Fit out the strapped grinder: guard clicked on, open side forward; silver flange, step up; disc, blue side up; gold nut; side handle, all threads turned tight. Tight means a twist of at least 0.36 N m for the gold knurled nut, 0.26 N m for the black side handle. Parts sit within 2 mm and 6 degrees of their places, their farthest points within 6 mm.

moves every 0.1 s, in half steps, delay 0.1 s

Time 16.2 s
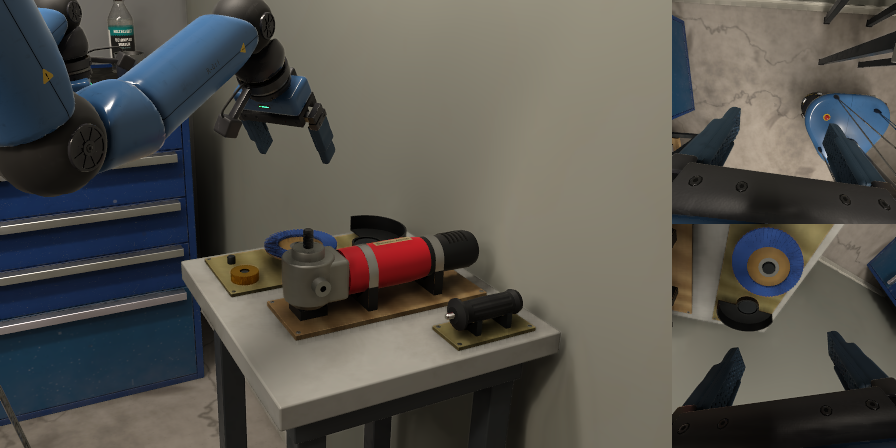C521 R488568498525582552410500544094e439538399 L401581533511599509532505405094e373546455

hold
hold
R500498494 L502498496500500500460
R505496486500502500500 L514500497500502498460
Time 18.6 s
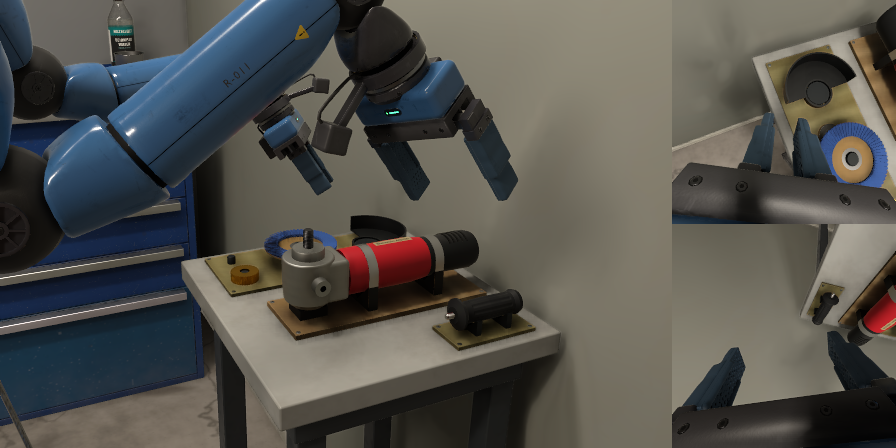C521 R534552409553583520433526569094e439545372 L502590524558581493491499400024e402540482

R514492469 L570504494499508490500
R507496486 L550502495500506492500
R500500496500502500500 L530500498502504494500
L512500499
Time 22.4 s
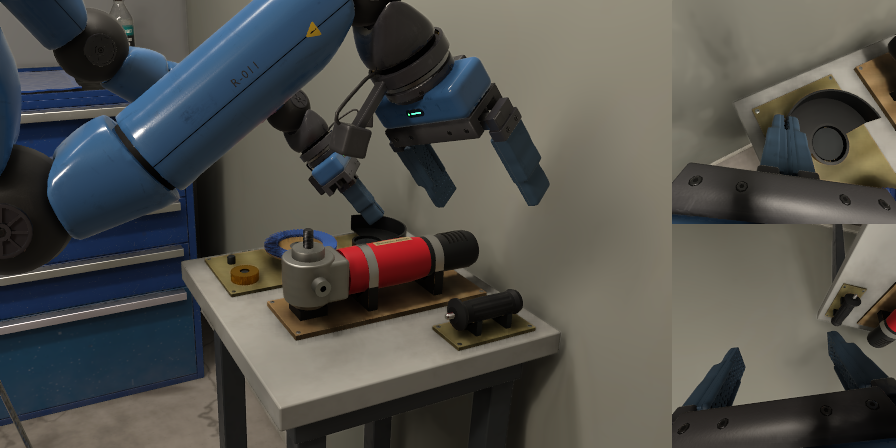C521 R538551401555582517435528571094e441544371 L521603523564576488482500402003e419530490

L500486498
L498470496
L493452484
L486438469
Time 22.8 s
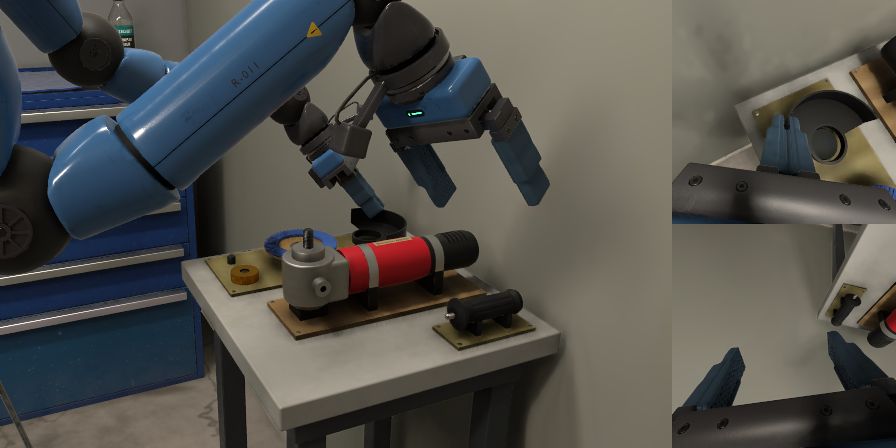C521 R538551402555582517435528571094e441544371 L520599522564576488482500402006e418531489

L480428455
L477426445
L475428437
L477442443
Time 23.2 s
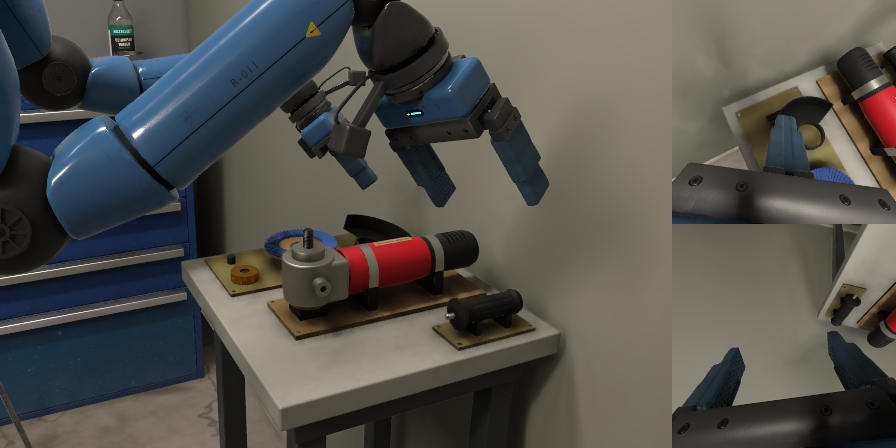C521 R538551401555582517435528571094e441544371 L516583512564576489483500402000e409538481

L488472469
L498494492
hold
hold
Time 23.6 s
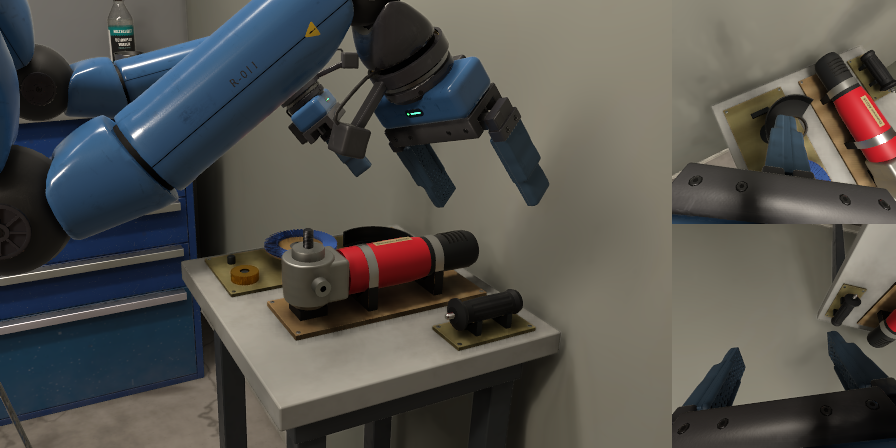C521 R538551401555582517435528571094e440544371 L514577506564576488483500402000e405540477

L504510504500496500524
L508520506500494500500
L516536509500490500500
L521548515500484500500
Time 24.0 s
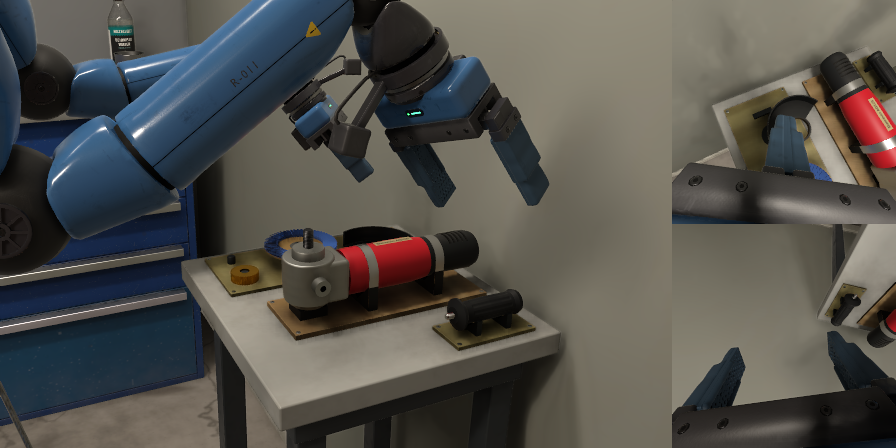C521 R538551401555582517435528571094e440544371 L515580507565576490486500401000e405540477

L521550517500484500500
L521544515502486500500
L515532511502490500500
L506520506500494500500
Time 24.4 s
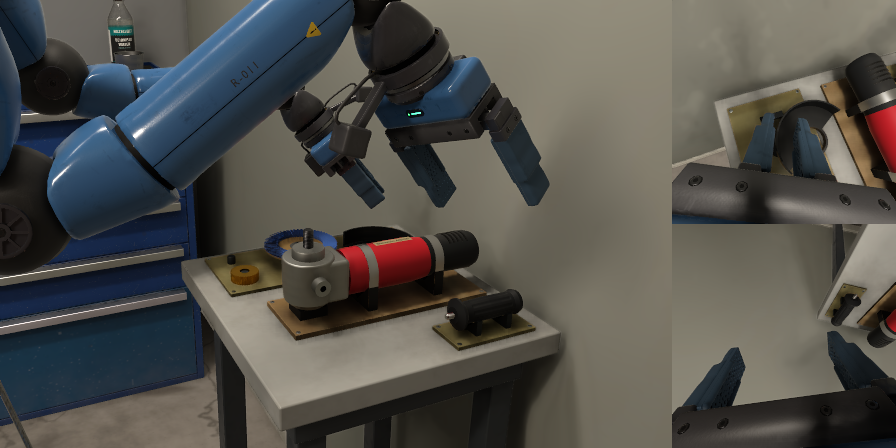C521 R538551401555582517435528571094e440544371 L520591510565576498497500400024e409538478

L502508502500496498500
hold
hold
hold
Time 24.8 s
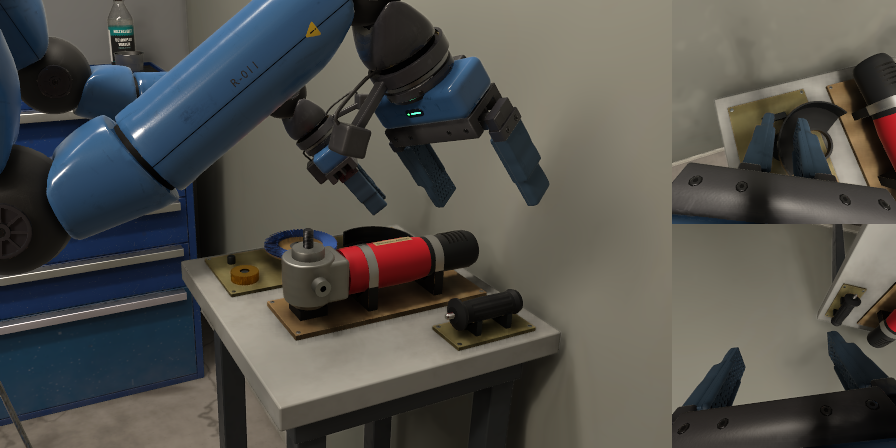C521 R538551401555582517435528571094e440544371 L521593511566575500499500400024e410538478

L502512500
L502524500
L500534500
L500540500
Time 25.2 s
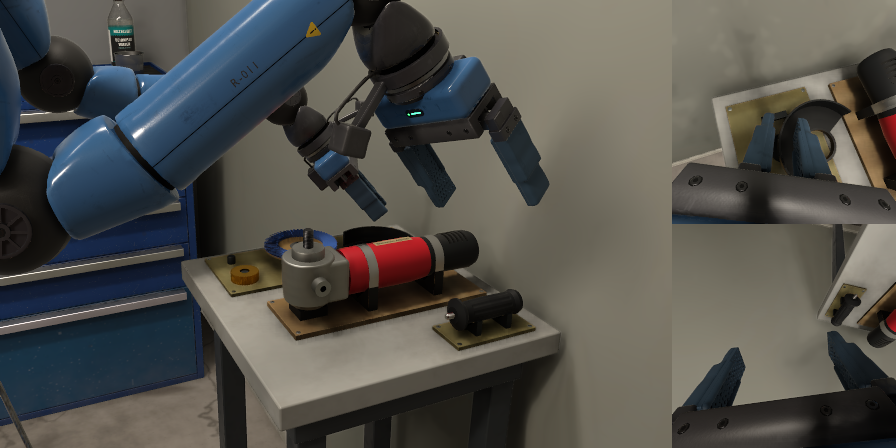C521 R538551401555582517435528571094e440544371 L521596511566575499499500400024e410538478

L500534500
L498522500
L498510500
hold
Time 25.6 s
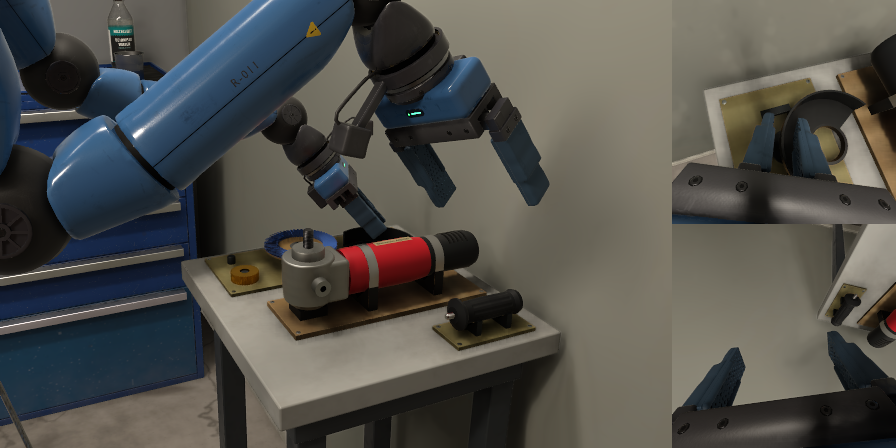C521 R538551401555582517435528571094e440544371 L521603511566575499499500400024e412537479

hold
L500500500500500502476
hold
hold
hold
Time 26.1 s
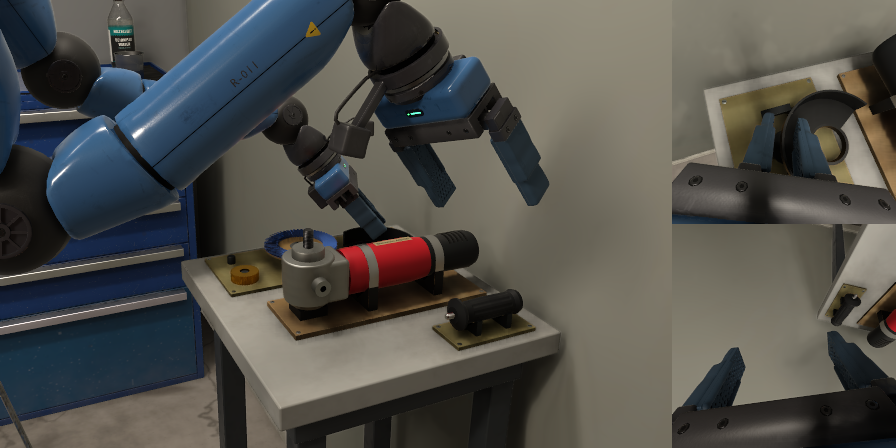C521 R538551401555582517435528571094e440544371 L521603511565576500499500400024e413536479

hold
hold
hold
hold
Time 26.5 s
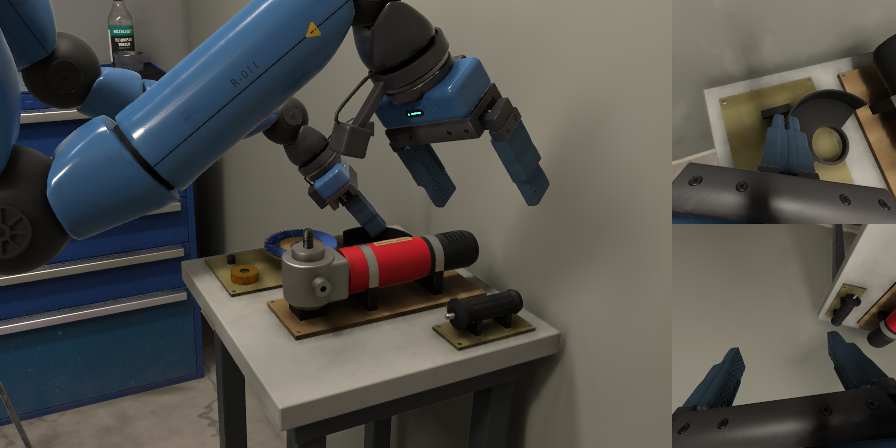C521 R538551401555582517435528571094e440544371 L521603511565576500499500400004e413536479

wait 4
L500500498
hold
hold
hold
L500486500
L500468498
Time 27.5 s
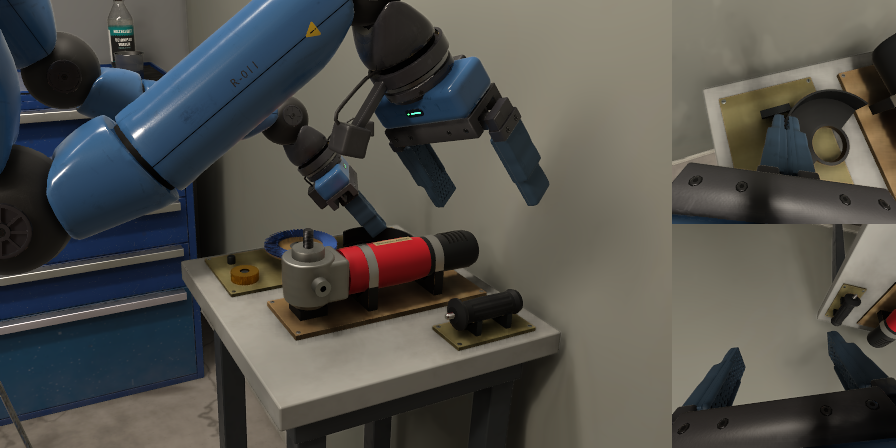C521 R538551401555582517435528571094e440544371 L521603510565576500499500400003e413536479

L500440498500506498500
L497418490500514498500
L488410471500520500500
L481416449498524500500
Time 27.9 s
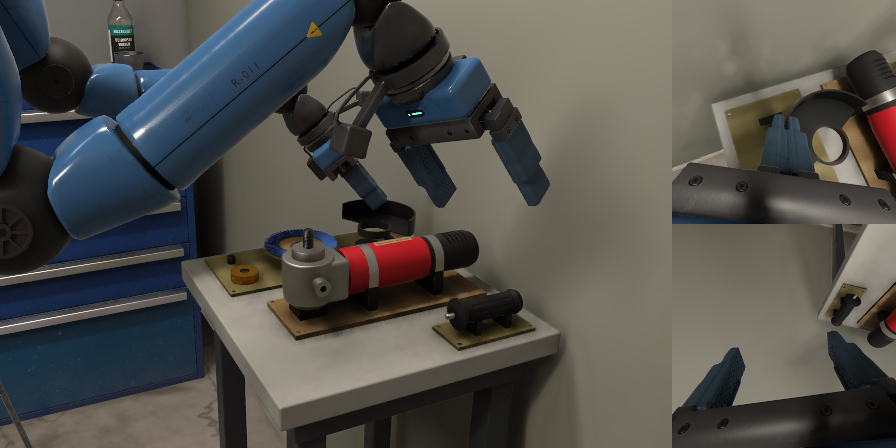C521 R538551401555582517435528571094e441544371 L520589509565576495492501400003e410538478

L474432427498524500500
L467448414500522500500
L463456406500522500500
L463458404498524500500
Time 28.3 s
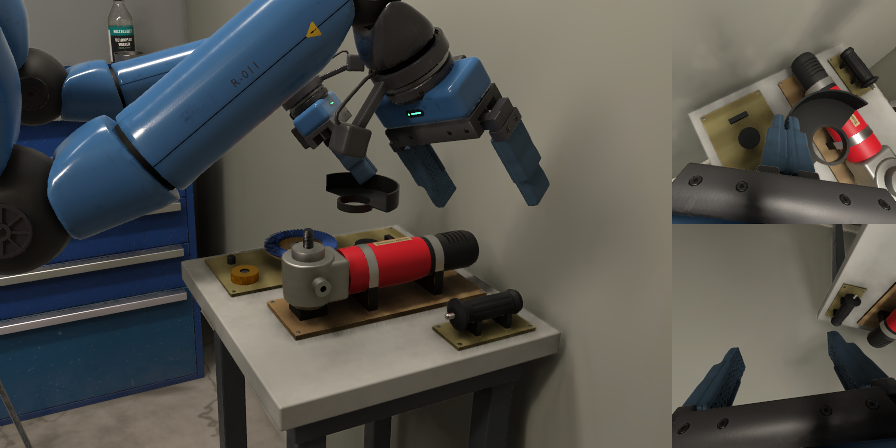C521 R538551401555582517435528571094e441544371 L514575493563576484475501403003e404541474

L463460404498524500500
L465466408500522500500
L468488422500522500500
L475510437498522500500
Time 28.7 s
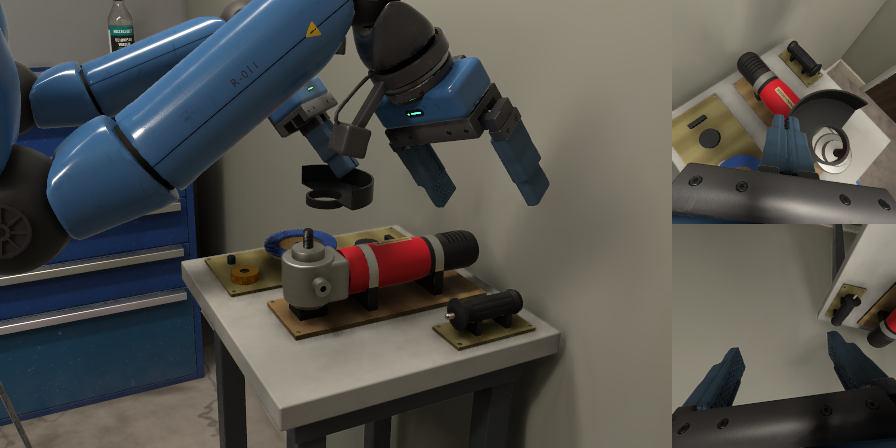C521 R538551401555582517435528571094e441544371 L506567472559576474459501409003e397543468

L486520461498516500500
L493522482498510500500
L498514496
L498504500
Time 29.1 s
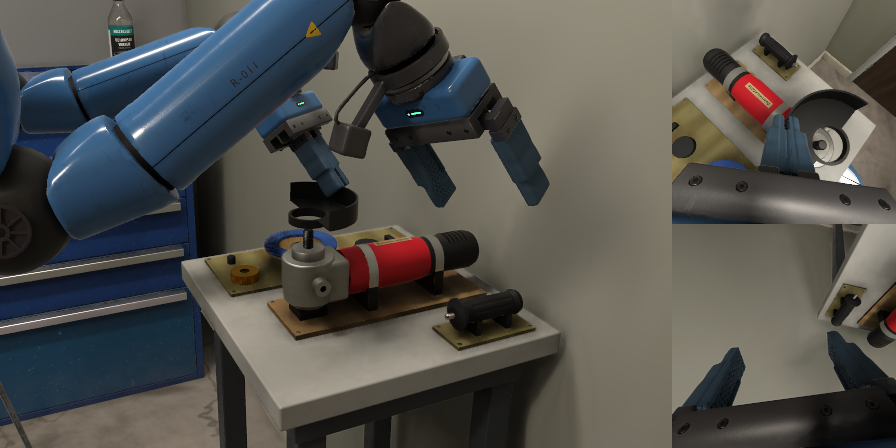C521 R538551401555582517435528571094e441544371 L503572465556576467450500414003e394544467

hold
hold
L500506500502500498500
L500512500504500498500
L498516500
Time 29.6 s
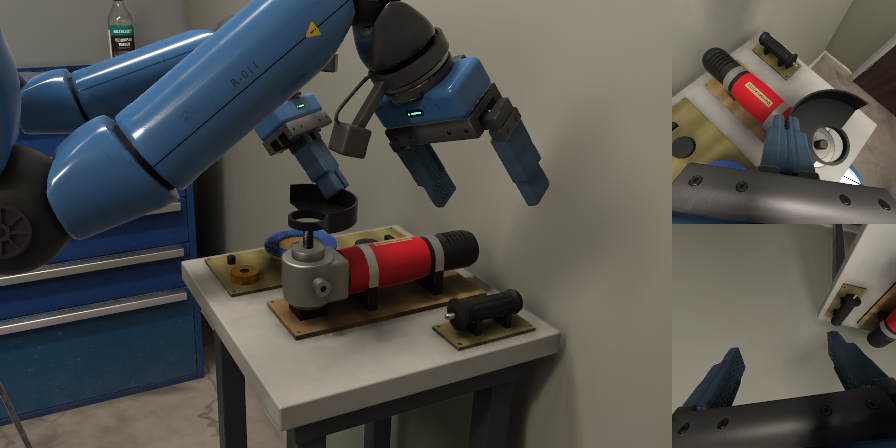C521 R538551401555582517435528571094e440544371 L503573465556576468449501414003e394544467

L498518500
L500520500
L500520500
L498520500
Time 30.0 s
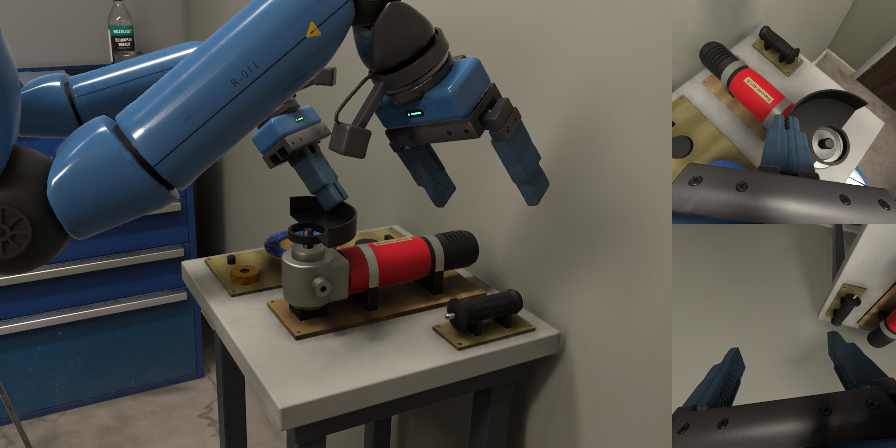C521 R538551401555582517435528571094e440544371 L503577465557576469450502414003e393545466

L498520500
L500518500
L500514500
L500508498
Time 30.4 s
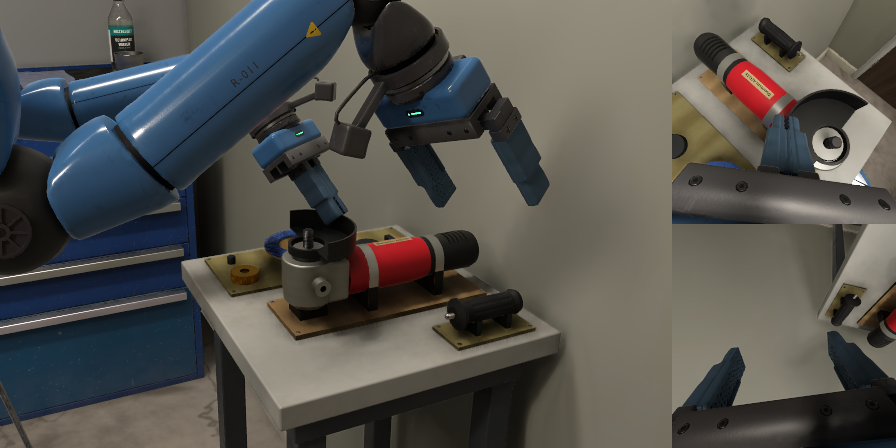C521 R538551401555582517435528571094e440544371 L503582465557576469450502414003e392545466

L498502498
hold
hold
L500502500500500500513
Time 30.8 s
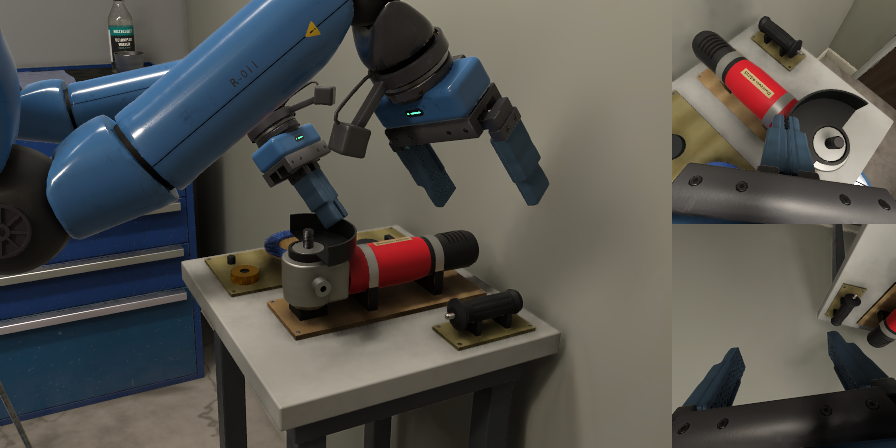C521 R538551401555582517435528571094e440544371 L503582465557576469450502414003e392545466

hold
hold
hold
hold
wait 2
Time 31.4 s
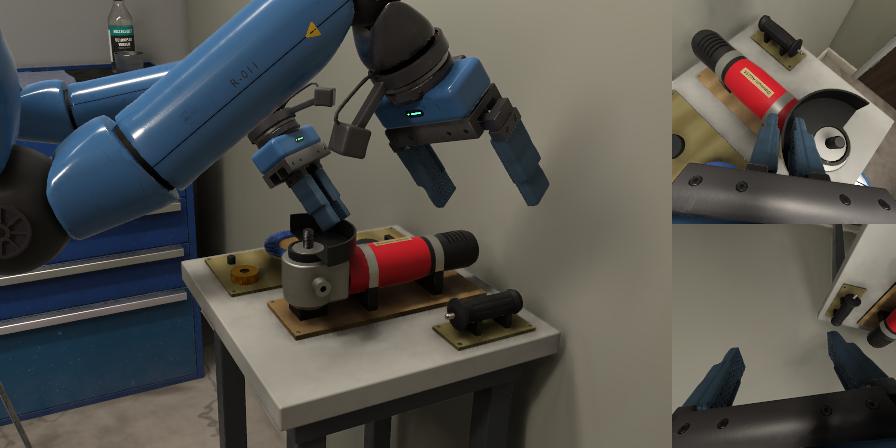C521 R538551401555582517435528571094e440544371 L503583465557576469450502414016e392545466

hold
L500484500
L498468498500498500529
L498462496
L495466488500494502500
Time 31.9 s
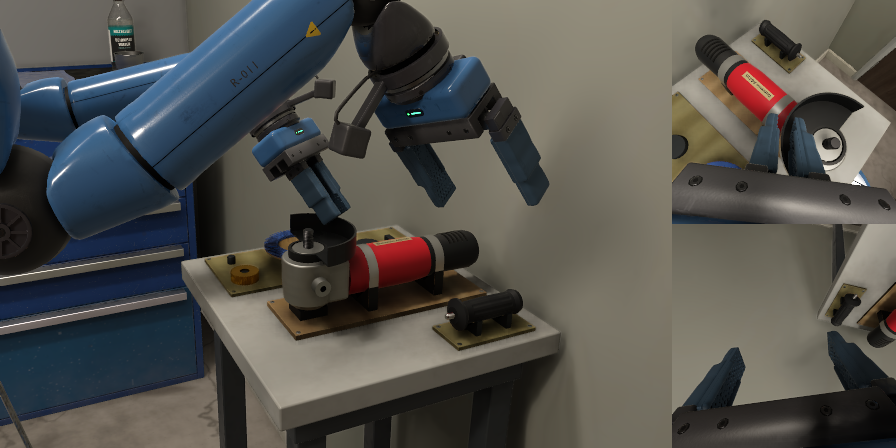C521 R538551401555582517435528571094e440544371 L503579465557576469450502413016e392545466

L486476471500482502500
L478490455498474502500
L477498451498472500500
L480504457498474500500
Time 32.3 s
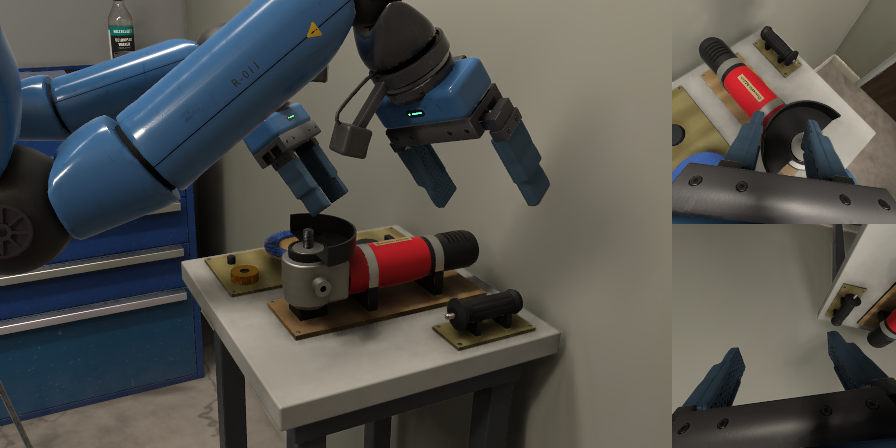C521 R538551402555582517435528571094e440544371 L501574459560577476461501408045e388546464

L487522473498484500500
L493540488498492500500
L498540496
L500530500
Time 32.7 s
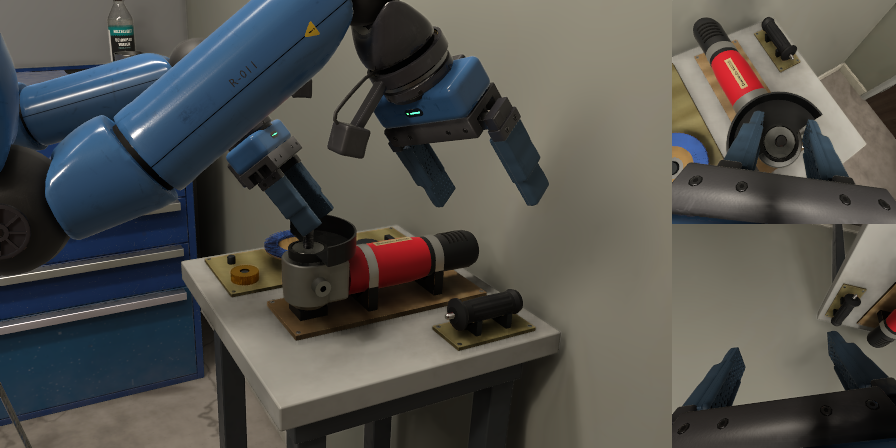C521 R538551401555582517435528571094e440544371 L497579452562576483474500403045e382546462

L500516500
L498504500
hold
hold
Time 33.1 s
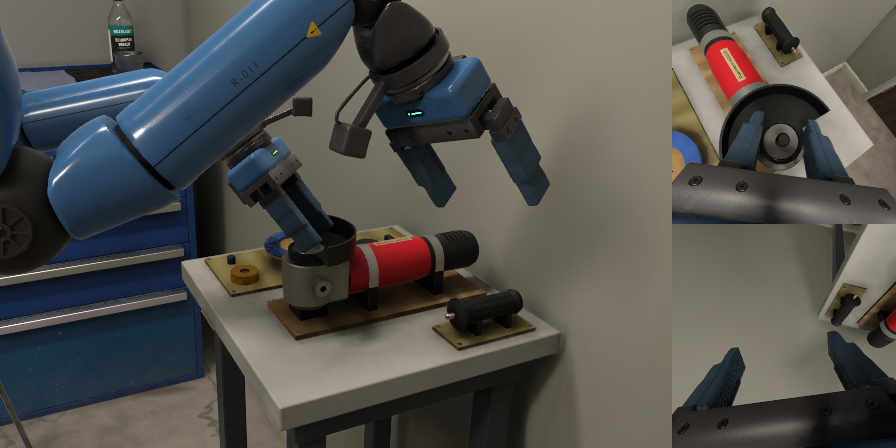C521 R538551402555582517435528571094e440544371 L497583452562576483474500403045e381546462

L500506500
L500516500502500502500
L500520500
L498524500
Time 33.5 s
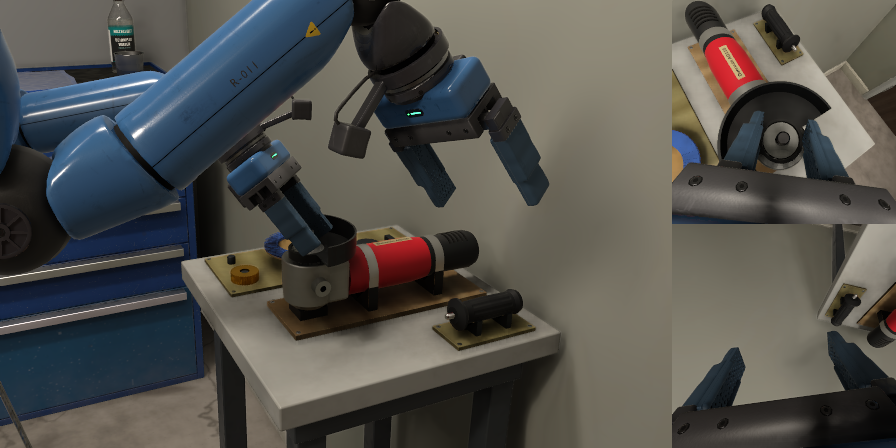C521 R538551401555582517435528571094e440544371 L497584452562576484474500403045e381546462

L498532500
L500538500
hold
hold
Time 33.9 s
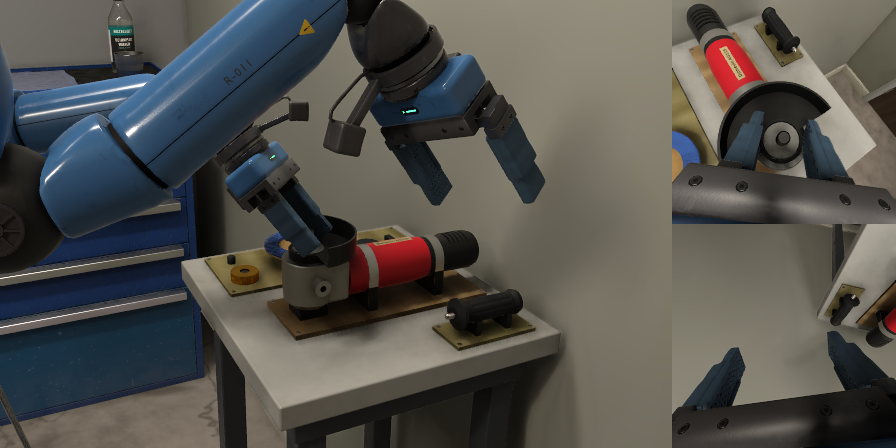C521 R537550401555582517435528571094e440544371 L497584452564575483474501403045e381546462

hold
hold
L500524500
L500506500
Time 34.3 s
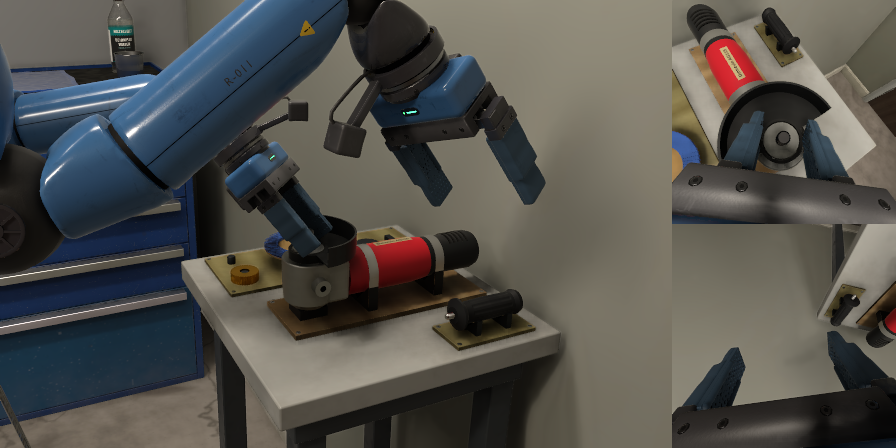C521 R537551401555582517435528571094e440544371 L497584452564575483474501403045e381546462

L500474500
L500444502500500502488
L493444520
L484466543
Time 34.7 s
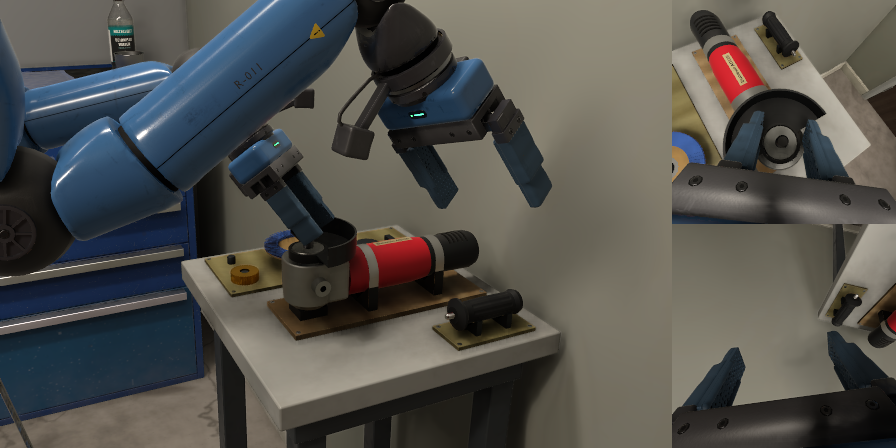C521 R538551401554582517435528571094e441544371 L498579453562577484474500403045e382546462

L480484569500502502500
L477496591
L477502599500504502500
L477508593502504502500
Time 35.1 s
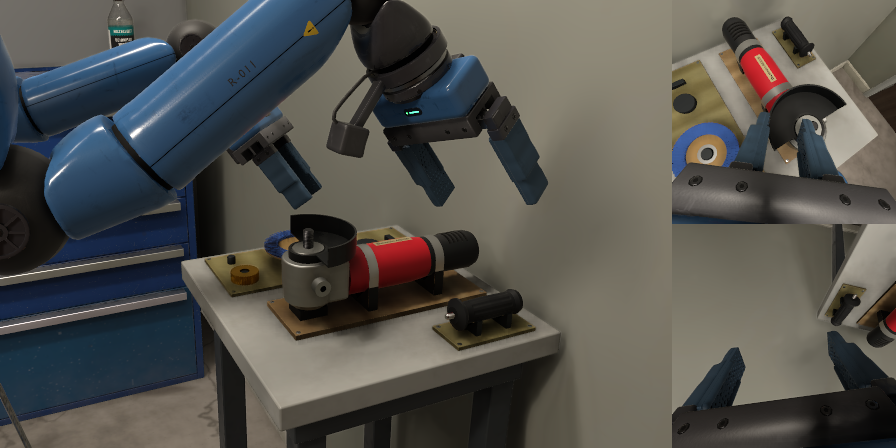C521 R537551401555582517435528571094e440544371 L493574467561577483473500404033e381546463

L482538569502502504500
L486572543502502504500
L493580522502502502500
L496572508
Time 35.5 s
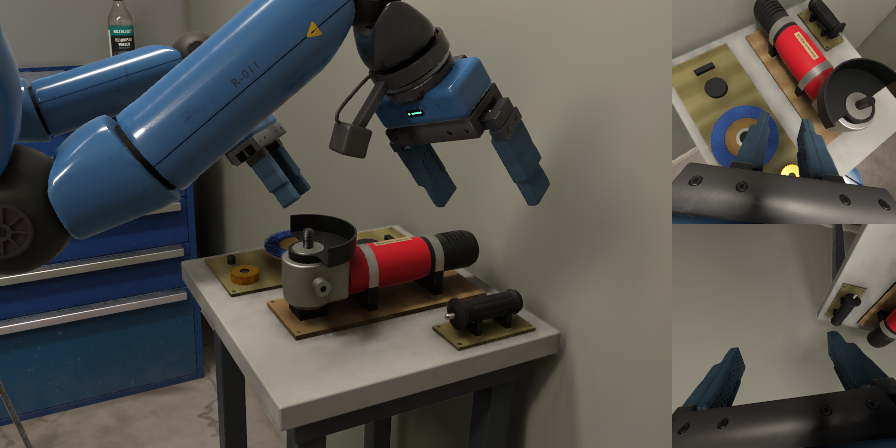C521 R538551402555582517435528571094e441544371 L489583483559579482470500404033e381546465

L498554504
L498536502500502502500
L500516500
hold
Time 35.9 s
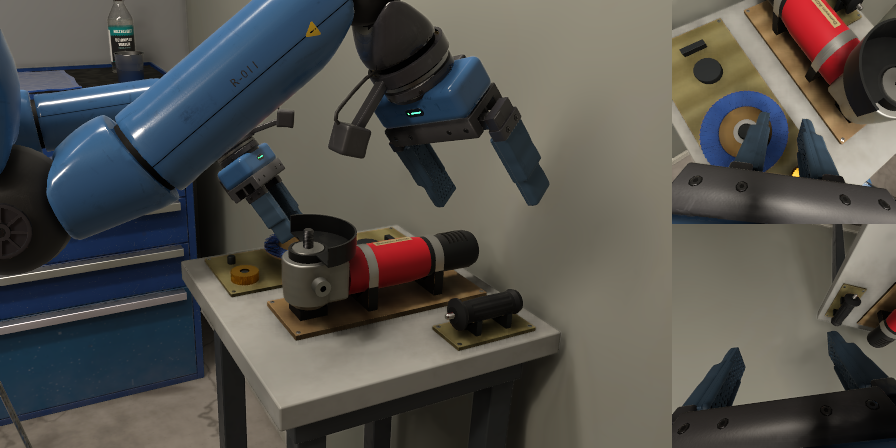C521 R538551401555582517435528571094e441544371 L489595484558579481469500405033e381546465

hold
L498512498
L498526498500500498500
L500528500
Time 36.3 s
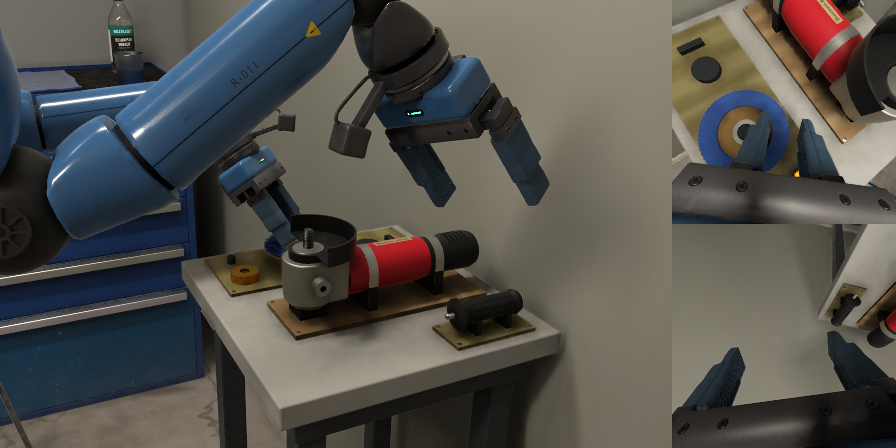C521 R538551401555582517435528571094e441544371 L489597484558579481469500405033e381546465

L500524502
hold
L498502500
hold
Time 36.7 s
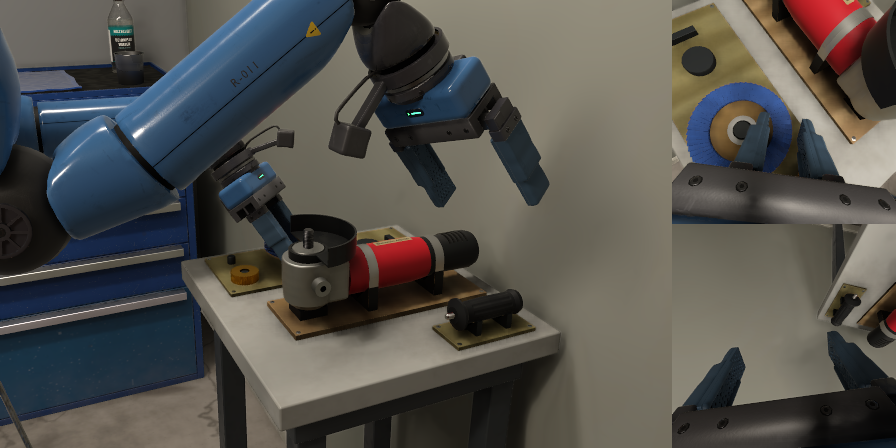C521 R538551401555582517435528571094e441544371 L489602484559579481469500405033e381546465

L500500498500500500467
hold
L500500500
hold
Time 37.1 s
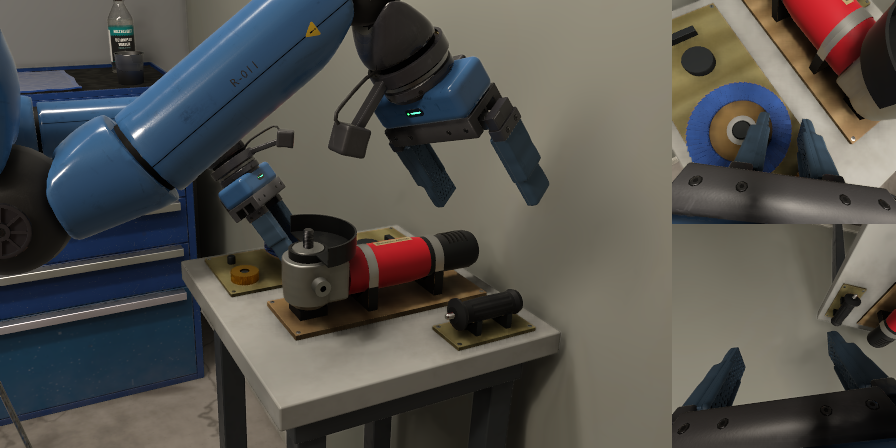C521 R538551401555582517435528571094e441544371 L489602484559579481469500405029e381546465

hold
hold
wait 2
L500486500
L506474502
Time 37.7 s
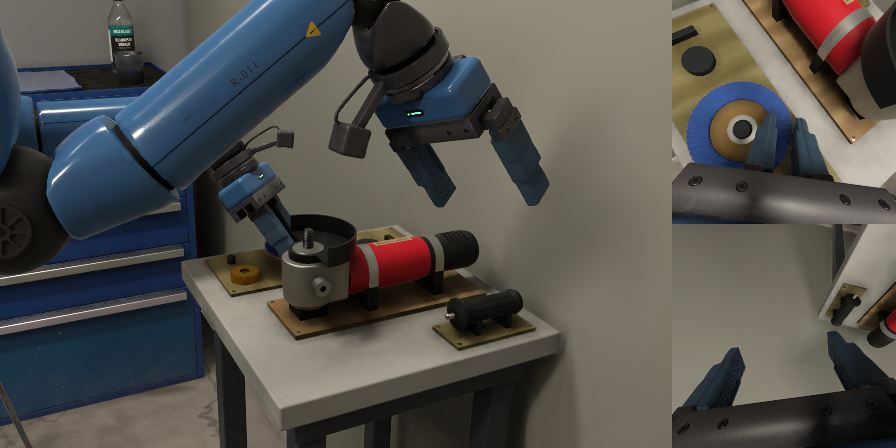C521 R538551401555582517435528571094e441544371 L488601484559579481469500405021e381546465

L533476516
L562484529
L580486540
L588490543
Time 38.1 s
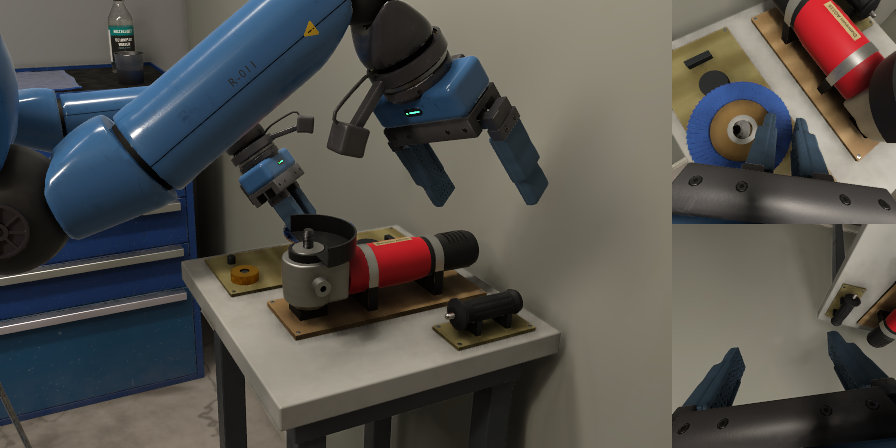C521 R537551401555582517435528571094e440544371 L498597488559579481469500405021e388545468

L584504542
L574518536
L551526525
L529530515
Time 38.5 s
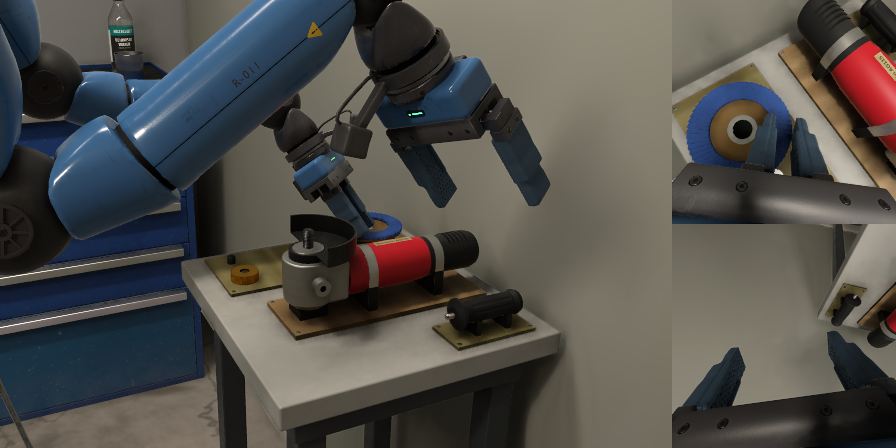C521 R538551402555582517435528571094e440544371 L516599497558579480469500405021e407539476

L510528505
L500520502
L498512500
hold
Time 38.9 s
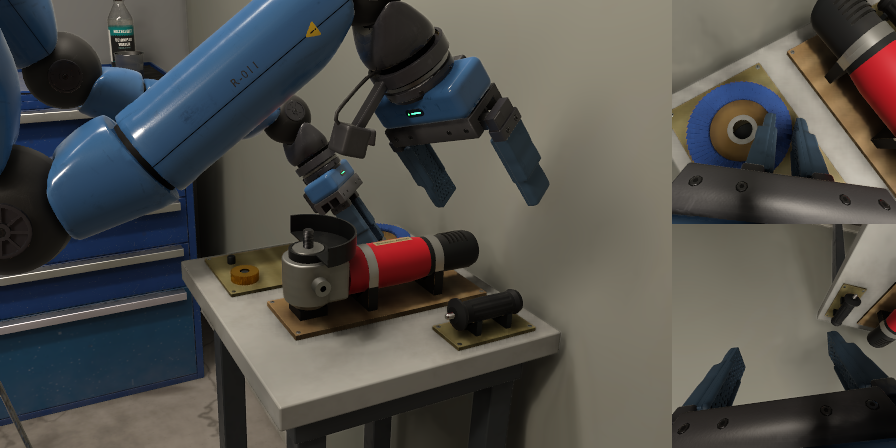C521 R538551401555582517435528571094e440544371 L518604499559579481469500405021e413536479

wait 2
L498498500500500500510
hold
L500500500
L500500500
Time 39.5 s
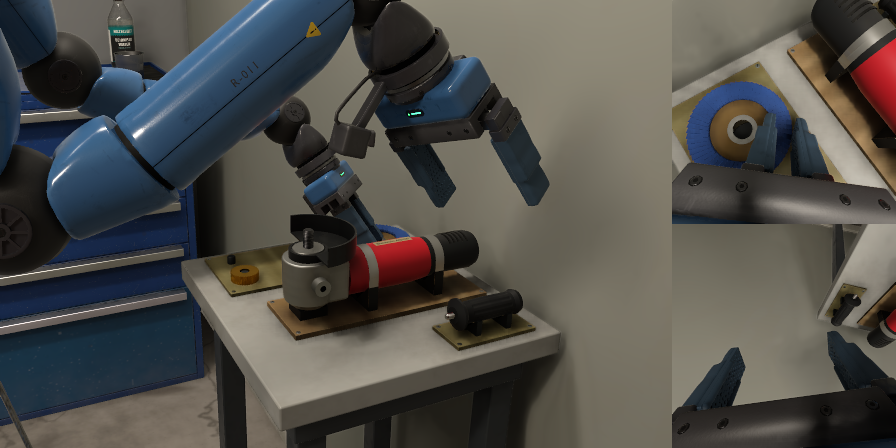C521 R538551401555582517435528571094e440544371 L518605499559579481469500405025e413536479

hold
hold
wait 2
L500486500
L498472500500498500520
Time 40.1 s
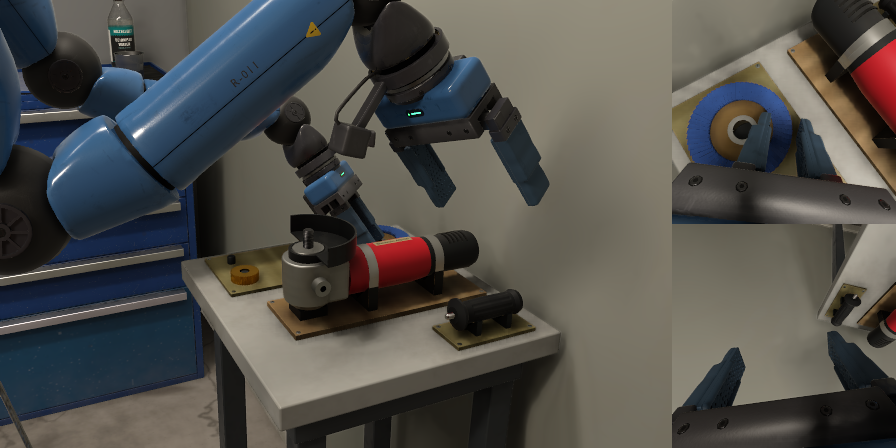C521 R538551401555582517435528571094e441544371 L518604499559579481469500405031e413536479

L484472503500488504500
L468480508502478508500
L458492510503472510500
L454500510501468510500
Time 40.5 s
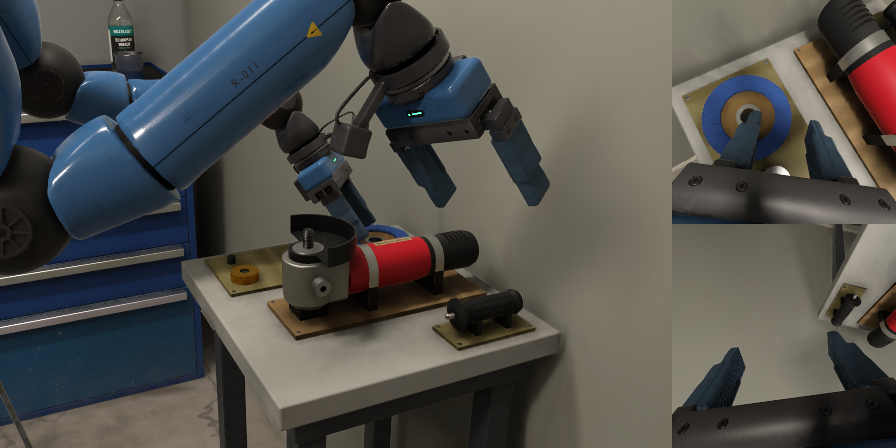C521 R538551401555582517435528571094e441544371 L513599500557581489480500402051e408539476

L452504510501466510500
L452504510501468510500
L462504510500474508500
L474502507500482506500
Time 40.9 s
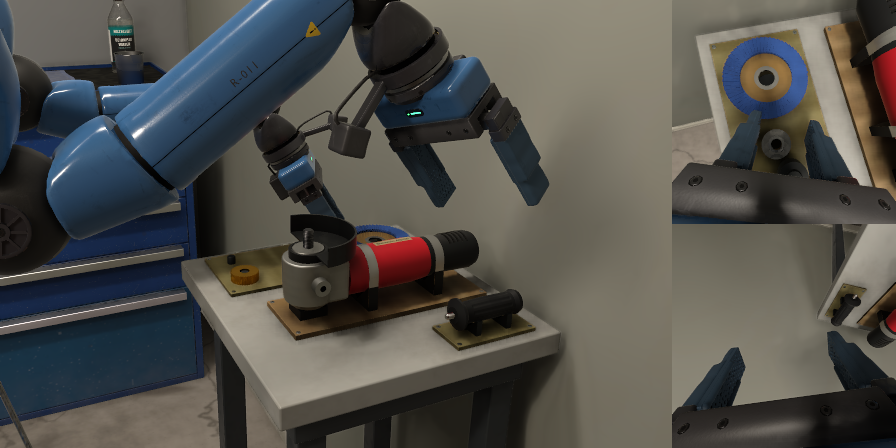C521 R538551401555582517435528571094e440544371 L503600502552585502505500400051e399543472

L488502503
hold
L500500500
hold
L500500500
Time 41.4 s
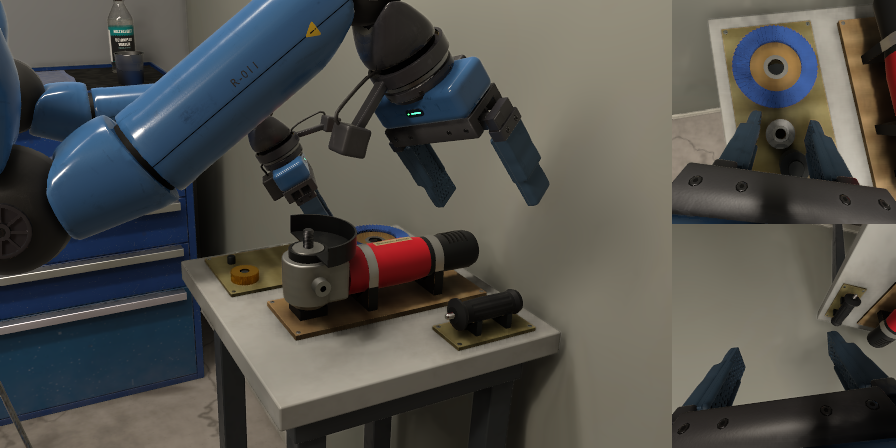C521 R538551401555582517435528571094e440544371 L501600503550586505511500401051e397543471

L500508498
L500516498
L500526500500500502500
L500530500
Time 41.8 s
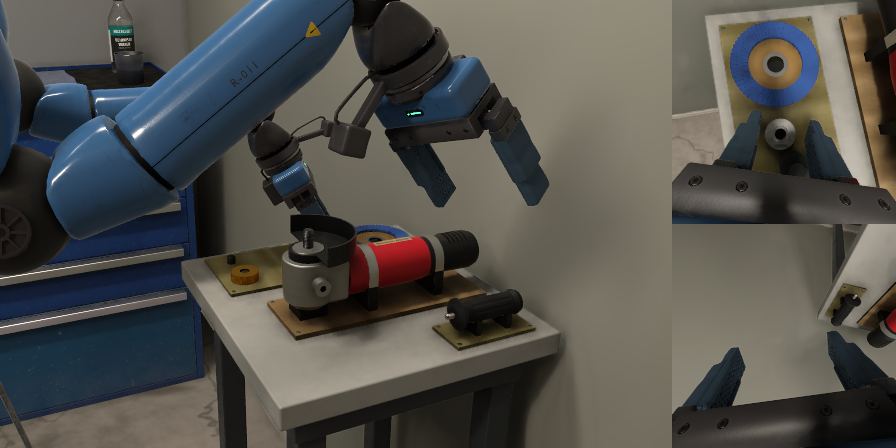C521 R538551401555582517435528571094e440544371 L501603503550586505511500401051e397543471

L500524500
L500516500
hold
L498502500
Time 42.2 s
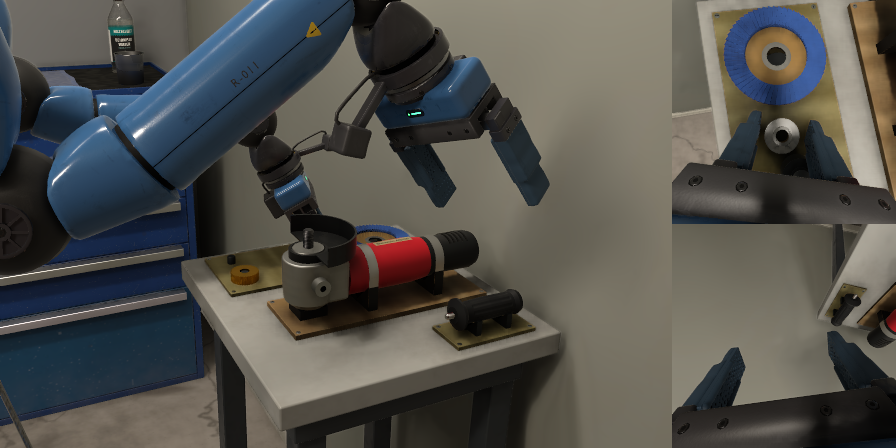C521 R538551401555582517435528571094e440544371 L501608503549587505511500401051e398543471

L500500500502500500460
L500500500500500500460
L500498500500500500460
L500498500500500500460
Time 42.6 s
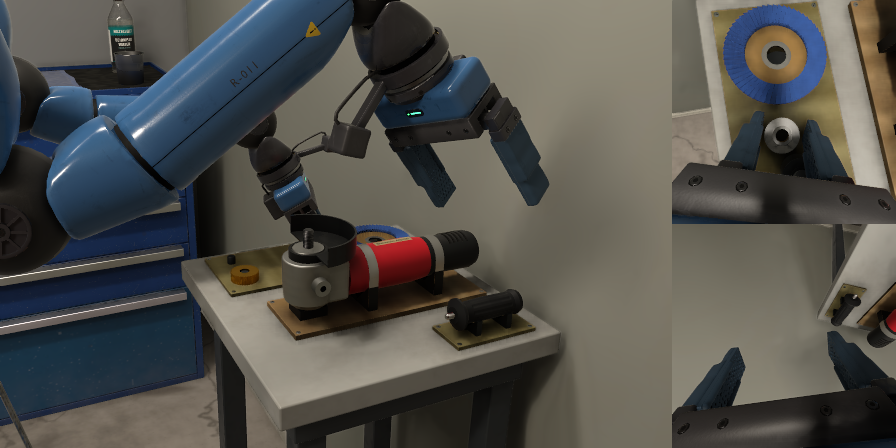C521 R538551401555582517435528571094e440544371 L501608503549587505511500401039e398543471

L500500500500500500490
L500500500500500500490
L500498500500500500490
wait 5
L498486500
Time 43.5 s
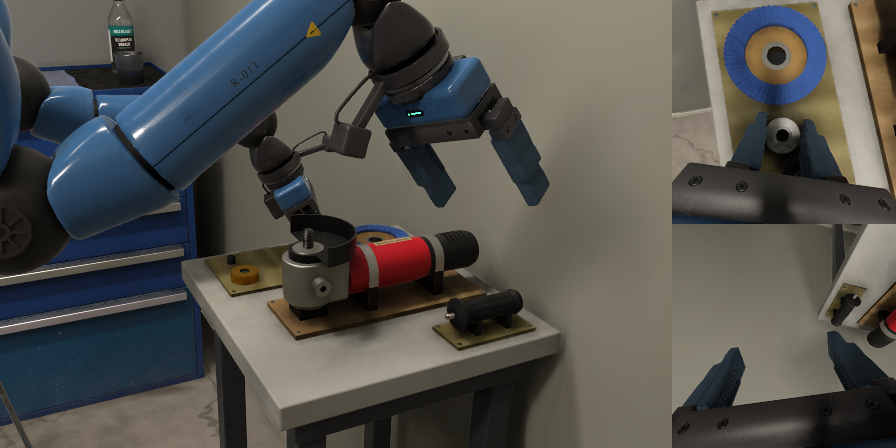C521 R538551401555582517435528571094e441544371 L501608503549587505511500401037e398543471

L498468498
L499448484500504500500
L498430468500510500500
L496418456500516500500
